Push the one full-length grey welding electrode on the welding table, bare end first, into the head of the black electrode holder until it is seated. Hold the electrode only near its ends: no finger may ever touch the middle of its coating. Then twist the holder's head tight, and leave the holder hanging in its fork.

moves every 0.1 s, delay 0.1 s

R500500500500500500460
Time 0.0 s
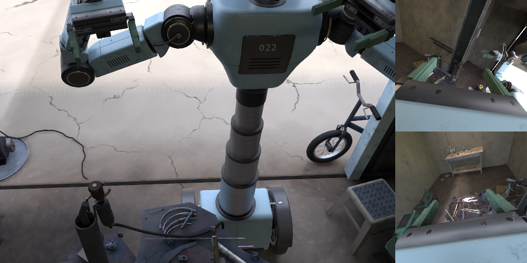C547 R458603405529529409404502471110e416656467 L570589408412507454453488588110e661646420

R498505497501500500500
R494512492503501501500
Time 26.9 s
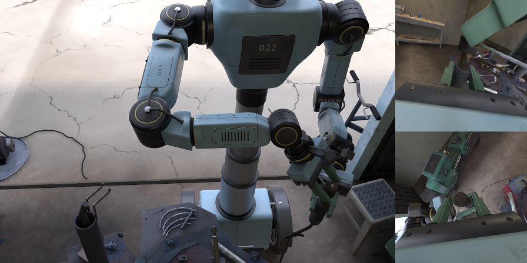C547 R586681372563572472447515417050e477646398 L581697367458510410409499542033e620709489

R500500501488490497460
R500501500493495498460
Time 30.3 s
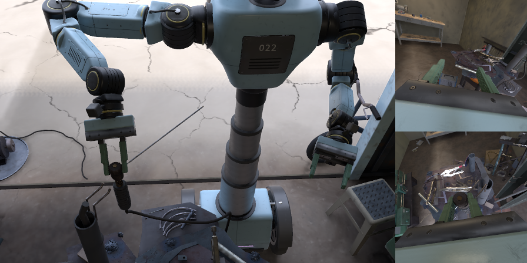C547 R455666376511564424401500486030e410624481 L593699392459511410409499541076e636698514

hold
hold
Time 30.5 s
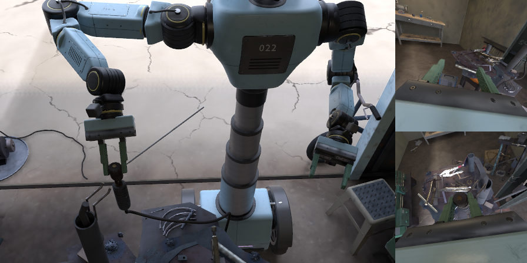C547 R455666376510564424401500486030e410624481 L593699392459511410409499541076e636698514

R500499500
hold
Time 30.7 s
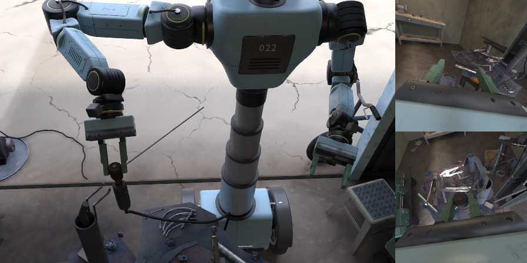C547 R455666376510564424401500486030e410624481 L593699392459511410409499541076e636698514

hold
R496498496500498500500
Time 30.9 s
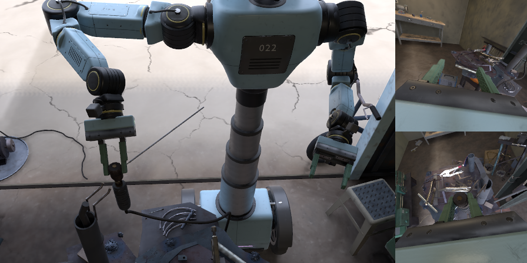C547 R455666376510564424401500486030e410624481 L593699392459511410409499541076e636698514

R491498492500496500500
R488499488500496501500
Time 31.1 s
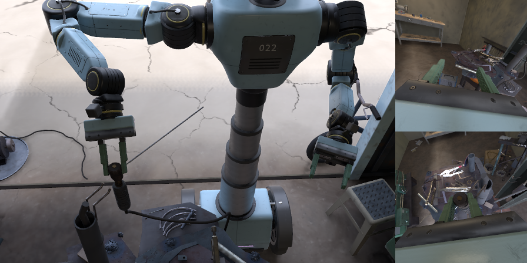C547 R455666375511564424401500485030e410624481 L593699392459511410409499541076e636698514

R487499486499497501500
R487499485
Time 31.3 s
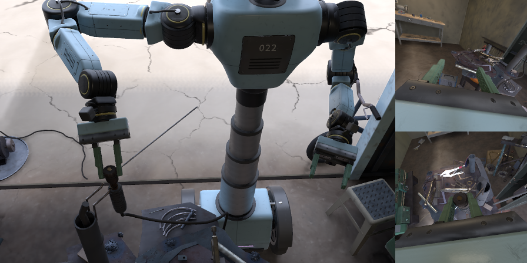C547 R452666372514565425402500482030e410624480 L593699392459511410409499541076e636698514

R488500486
R489502487
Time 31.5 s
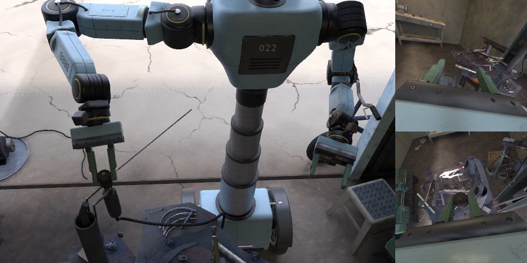C547 R449666369515564425402500480030e410625479 L593699392459511410409499541076e636698514

R491504489
R493505492
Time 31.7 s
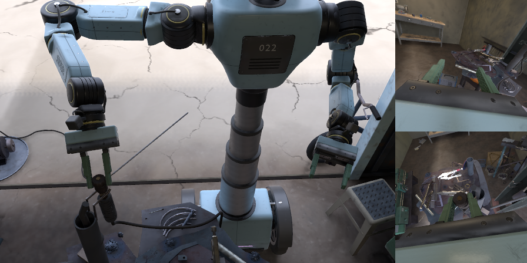C547 R447667366515564425402500481030e410625477 L593699392459511410409499541076e636698514

R496506496
R499506499
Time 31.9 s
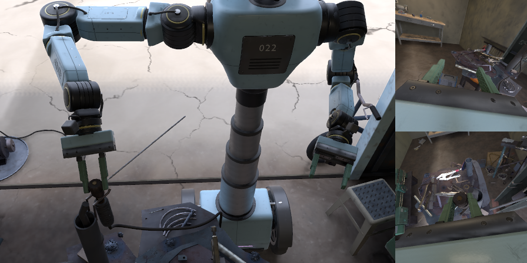C547 R445668364515564425402500481030e410626475 L593699392459511410409499541076e636698514

R500504500
R500503500
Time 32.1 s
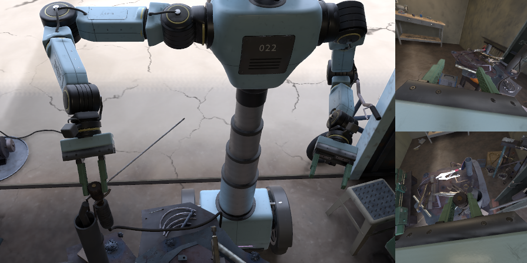C547 R445669364515564425402500481030e410626475 L593699392459511410409499541076e636698514

R500504500501500500520
hold
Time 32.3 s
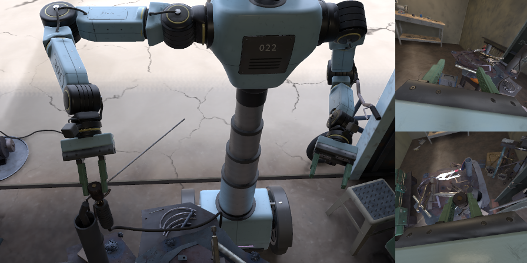C547 R445669364515564424402500481030e410626475 L593699392459511410409499541076e636698514

hold
hold
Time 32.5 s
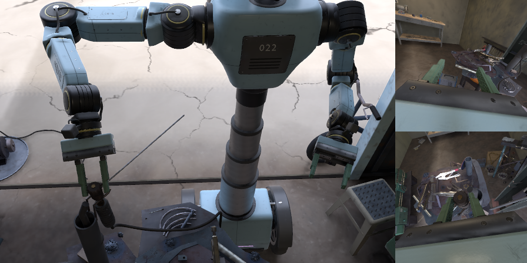C547 R445670364515565425402500481044e410626475 L593699392459511410409499541076e636698514

R500499501
R499497503
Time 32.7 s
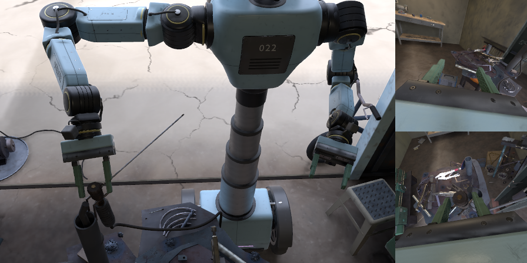C547 R445670364515564425402500481050e410626475 L593699392459511410409499541076e636698514

R498493506
R497488512
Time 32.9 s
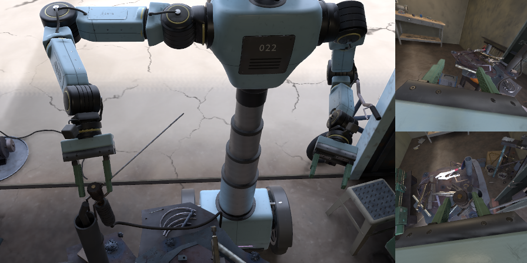C547 R445670365515565425402500481050e410626475 L593699392459511410409499541076e636698514

R497482517
R496477520
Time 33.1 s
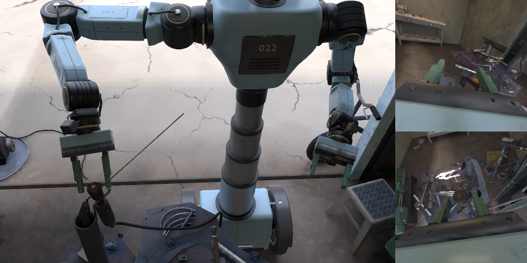C547 R444667367515564425402500481050e410625478 L593699392459511410409499541076e636698514

R496473521e502495525
R495470521e503497524
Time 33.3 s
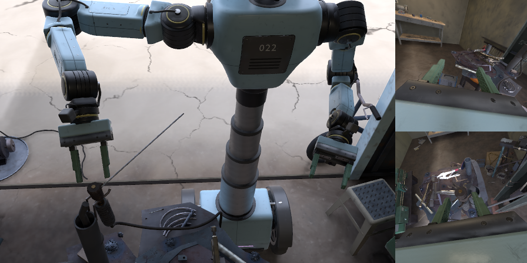C547 R443662371515564425402500481050e411623483 L593699392459511410409499541076e636698514

R496469521
R497475517
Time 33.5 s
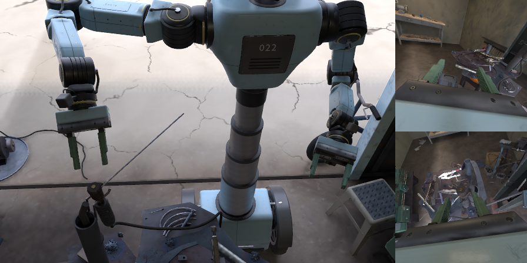C547 R443656376515564425402500481050e411622488 L593699392459511410409499541076e636698514

R498484511
R498492504
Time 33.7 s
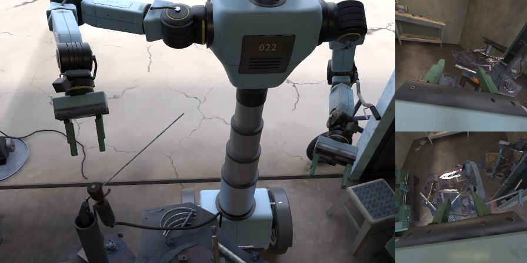C547 R442650380515564425402500481050e412621492 L593699392459511410409499541076e636698514

hold
hold
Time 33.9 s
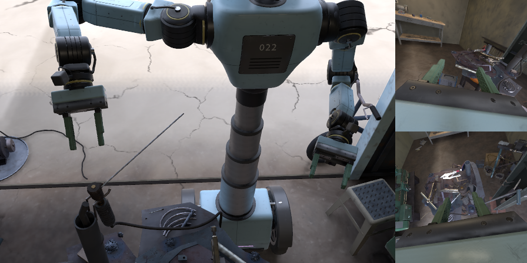C547 R442648381515564425402500481050e412621494 L593699392459511410409499541076e636698514

hold
hold
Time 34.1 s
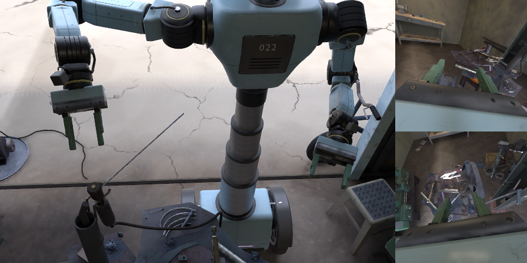C547 R441648381515564425402500481050e412621493 L593699392459511410409499541076e636698514

hold
R500500500
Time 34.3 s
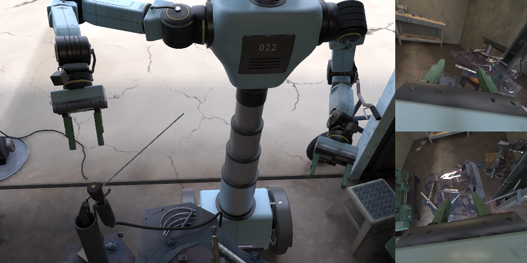C547 R441648381515564425402500481050e412621493 L593699392459511410409499541076e636698514

hold
hold
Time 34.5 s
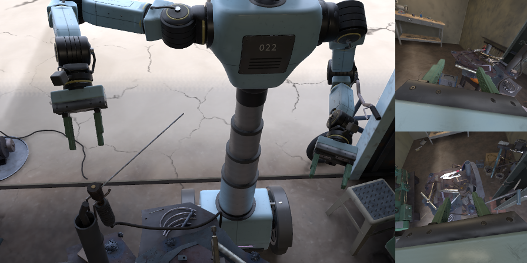C547 R441648381515564425402500481050e412621493 L593699392459511410409499541076e636698514

hold
hold
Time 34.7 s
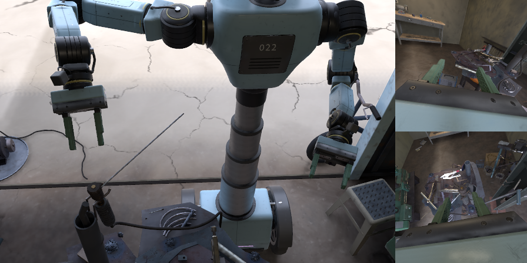C547 R441648381515564425402500481050e412621493 L593699392459511410409499541076e636698514

done
